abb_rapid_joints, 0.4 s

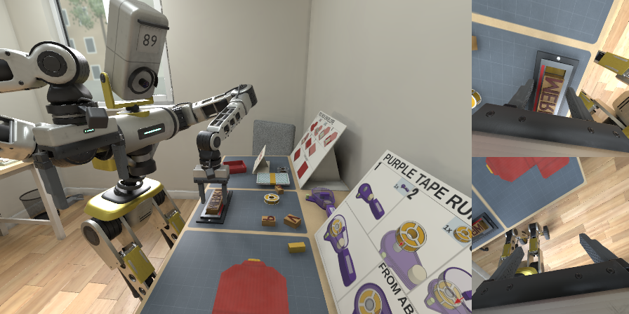R joints 13 117 17 128 -51 95 -139, 263 -309 262, 0 0 -100, 0 -100 0, 110. L joints 108 17 -113 120 -83 67 24, 311 25 55, 0 0 -100, -96 -28 0, 64. Torso joints 337. Base. Camera 658 -536 437, -39 86 -33, 91 40 -4
T_ROB_R: MoveAbsJ [12.9,116.6,16.8,128.3,-50.7,95.5,-138.9], vmax, fine, tool0;
T_ROB_R: g_MoveTo 110.0;
T_ROB_L: MoveAbsJ [108.2,17.1,-112.6,120.2,-82.9,66.8,24.1], vmax, fine, tool0;
T_ROB_L: g_MoveTo 64.0;
Set_torso [337.2];
Set_base [0.0,0.0,0.0];

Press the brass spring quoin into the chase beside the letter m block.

T_ROB_R: MoveAbsJ [12.9,116.7,16.9,128.1,-50.5,95.5,-138.9], vmax, fine, tool0;
T_ROB_L: MoveAbsJ [106.7,15.5,-109.0,98.7,-76.8,68.4,8.4], vmax, fine, tool0;
Set_torso [336.3];
